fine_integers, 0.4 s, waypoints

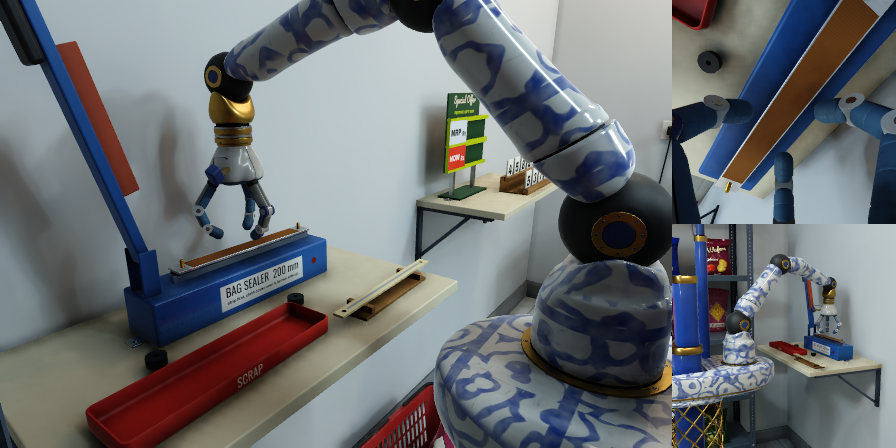R 582 110 966, 0 1 -100, 100 4 0, 56, tips 0 -36 137, 31 18 137, -31 18 137. Base. Camera -2 558 1194, 61 -74 -29, -77 -64 -1
58180,10977,96581,-21694,-22603,-85,5580,0,-3615,13726,3097,1783,13733,-3110,1777,13724,0,0,0

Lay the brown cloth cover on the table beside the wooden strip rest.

59168,9675,96483,-22233,-22045,-88,5634,0,-3624,13725,3149,1818,13783,-3152,1807,13773,0,-5,0
